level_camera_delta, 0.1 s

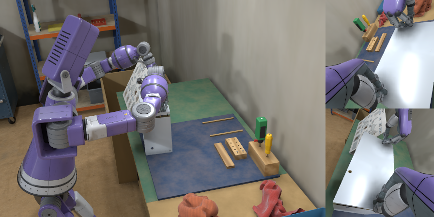R -73 889 1579, -5 97 -23, 21 23 95, 0, tips 15 39 125, 21 48 125, 4 49 125, -13 51 122. L -103 887 1809, -20 97 12, -84 -23 48, 0, tips 14 -47 119, 24 -51 126, 3 -47 124, -12 -51 121. Base. Camera 1999, -3 49 87, 100 6 0

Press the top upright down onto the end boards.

R500508500499500500500t501506499i500501500m500499500r500500500 L498518502500500502500t497503501i501496501m500498501 B500500500
